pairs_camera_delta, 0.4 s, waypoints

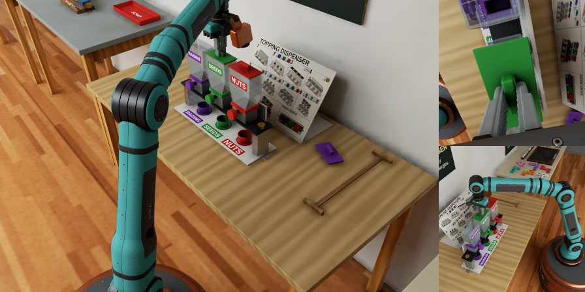R 5 -344 1440, 5 77 64, 79 -42 44, 13. Base. Camera 1000, -4 -77 -64

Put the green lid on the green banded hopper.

position x=+0 y=+1 z=+0 rotation rx=+0.0 ry=+0.0 rz=-0.1 grip=+10 | base forward=+0 left=+0 turn_left=+0.0
